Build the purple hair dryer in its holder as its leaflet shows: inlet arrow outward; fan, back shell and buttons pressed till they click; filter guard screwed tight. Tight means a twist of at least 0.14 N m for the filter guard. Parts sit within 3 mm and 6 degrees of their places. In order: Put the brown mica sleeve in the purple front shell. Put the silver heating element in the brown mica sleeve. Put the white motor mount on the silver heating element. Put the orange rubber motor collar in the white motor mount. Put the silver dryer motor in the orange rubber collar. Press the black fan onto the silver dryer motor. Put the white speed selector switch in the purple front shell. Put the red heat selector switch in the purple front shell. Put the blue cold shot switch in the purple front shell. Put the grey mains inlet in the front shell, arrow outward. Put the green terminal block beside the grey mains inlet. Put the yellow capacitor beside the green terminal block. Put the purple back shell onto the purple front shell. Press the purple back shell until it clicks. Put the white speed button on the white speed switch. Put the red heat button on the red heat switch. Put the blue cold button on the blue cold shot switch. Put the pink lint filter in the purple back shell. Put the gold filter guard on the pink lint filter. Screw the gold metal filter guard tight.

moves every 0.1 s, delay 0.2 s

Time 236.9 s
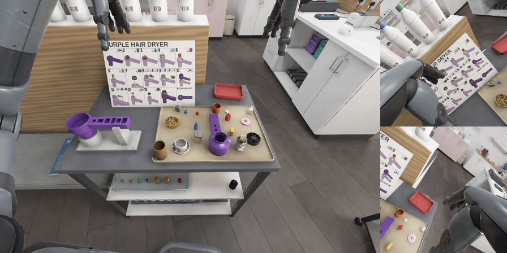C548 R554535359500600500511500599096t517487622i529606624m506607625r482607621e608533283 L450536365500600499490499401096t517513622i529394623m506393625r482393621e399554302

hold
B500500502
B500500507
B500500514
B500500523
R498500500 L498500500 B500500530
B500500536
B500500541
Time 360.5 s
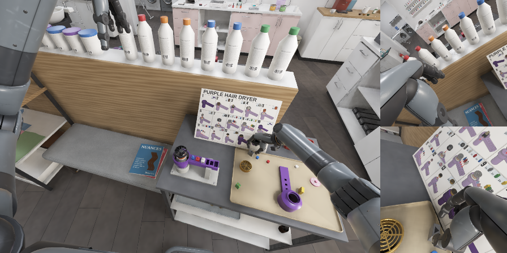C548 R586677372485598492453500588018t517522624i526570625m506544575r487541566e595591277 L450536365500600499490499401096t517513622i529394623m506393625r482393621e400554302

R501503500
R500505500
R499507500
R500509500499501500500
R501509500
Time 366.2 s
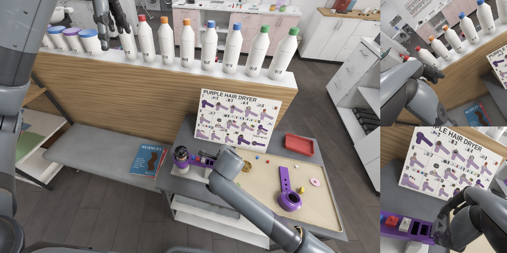C548 R530651339483598511551499586011t517527623i525565625m506545564r486543556e584615243 L450536365500600499490499401096t517513622i529394623m506393625r482393621e400555302

R500502500500499500500
R500503500
R500505500
R500506500t501508498i499491497
R500508499
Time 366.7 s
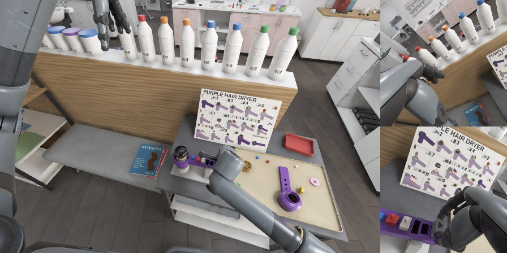C548 R530653339483598510550499587011t517527623i525565625m506545564r486543556e585615243 L450536365500600499490499401096t517513622i529394623m506393625r482393621e400555302

R500510499t501506499i499493498
R500509500t501502500i500498500
R500505500t501500500i500501500
R500502499t500499500i500502500
Rt500499500i500502500
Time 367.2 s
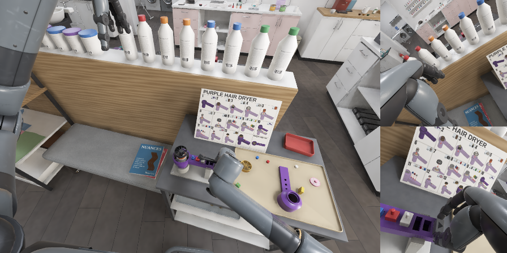C548 R530657339483598510550499587013t517525624i525565625m506545564r486543556e584615242 L450536365500600499490499401096t517513622i529394623m506393625r482393621e400555302

R500500500t500498500i500502500
Rt500496500i500503500
Rt500498500i500504500m500499502r500499502
Rm500500506r500499505
R501494499i500501500m500499507r500499505
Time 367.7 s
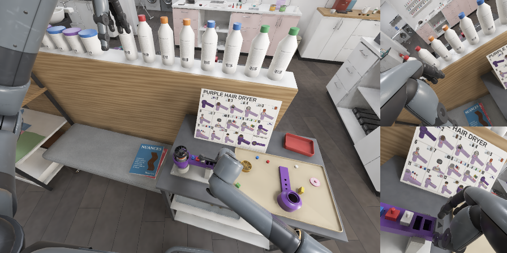C548 R530657339483598510550499587018t517522624i526570625m506544564r486543557e584615242 L450536365500600499490499401096t517513622i529394623m506393625r482393621e400555302

R503484498m500500507r500499505
R508483496499496499500m500500505r500499505
R515492493499489498500r500499504e523489495
R520502491499485497500t500502500i500498499m500500502r500499503e530485490
R521509490500484497500e529484488
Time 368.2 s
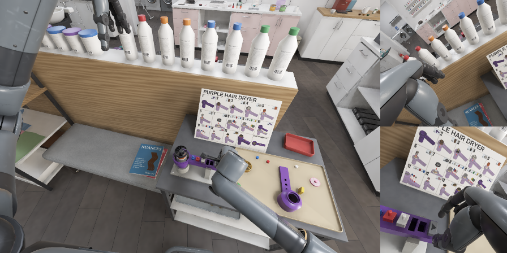C548 R534652337484598508543499590018t517522624i526571625m506544574r487541565e590613241 L450536365500600499490499401096t517513622i529394623m506393625r482393621e400555302

R520513490500484497500i500497500r500500501
R518514490500483496500t500505499i499494499m500500499r500500499
R517514491500483496500t500501500i500499500m500501500r500501500
R517515491500484497500t501505499i500497499m500500499r500500499
R518516492500484497500t500499501i500502501m500500501r500500501
